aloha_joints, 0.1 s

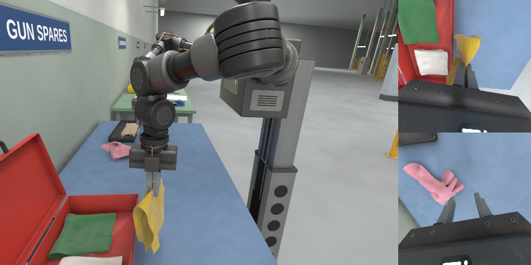R joints 103 34 -126 106 -60 2 65, 499 -275 977, 0 0 -100, -100 -8 0, 45. L joints 106 62 -122 119 -71 -2 49, 418 418 1002, 0 0 -100, -100 10 0, 4. Torso joints 840. Base. Camera 399 973 1351, -15 -94 -32, -99 13 7
[1.854, 1.075, -2.137, 2.073, -1.231, -0.033, 0.857, 0.03, 1.790, 0.589, -2.194, 1.856, -1.047, 0.043, 1.137, 0.41, 0.840, 0.000, 0.000, 0.000]

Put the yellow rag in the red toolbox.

[1.869, 1.169, -2.162, 1.996, -1.236, -0.025, 0.753, 0.06, 1.782, 0.588, -2.196, 1.851, -1.042, 0.037, 1.134, 0.41, 0.843, 0.000, 0.000, 0.000]
